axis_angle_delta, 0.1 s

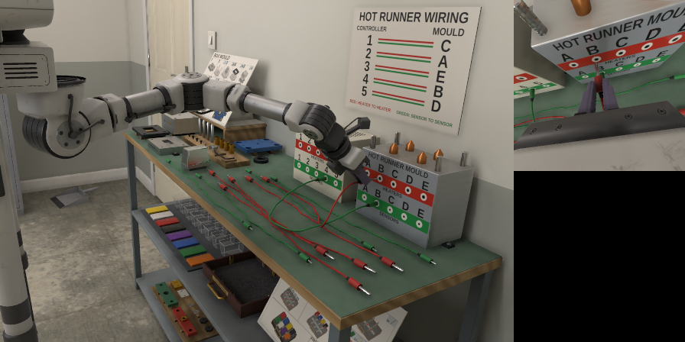R 915 -213 133, 71 1 -71, 0 -100 -1, 13. Base. Camera 147 -995 505, 48 82 -32, 87 -50 3

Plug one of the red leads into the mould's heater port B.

position: 0.3 -0.3 0.0; rotation: -0.06 0.70 0.71 0.7; gripper: 0.0
base: 0.0 0.0 0.0
